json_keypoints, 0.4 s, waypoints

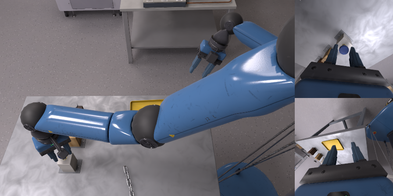R 449 -35 136, 15 43 -89, -75 -54 -39, 46. L 521 550 111, 0 0 -100, 17 99 0, 38. Base. Camera 30 555 896, 48 -37 -80, -65 -76 -4
{"right": {"points": [430.3, -86.0, 243.1, 473.0, -16.8, 148.9, 424.0, -52.5, 123.4]}, "left": {"points": [520.9, 549.8, 231.2, 525.6, 578.7, 111.3, 515.8, 521.8, 111.1]}, "base": [0.0, 0.0, 0.000]}

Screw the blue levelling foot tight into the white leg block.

{"right": {"points": [429.4, -85.3, 243.7, 472.1, -16.1, 149.5, 423.0, -51.8, 124.0]}, "left": {"points": [521.2, 550.0, 231.2, 502.5, 572.7, 111.3, 538.9, 527.8, 111.1]}, "base": [0.3, 0.1, -0.001]}
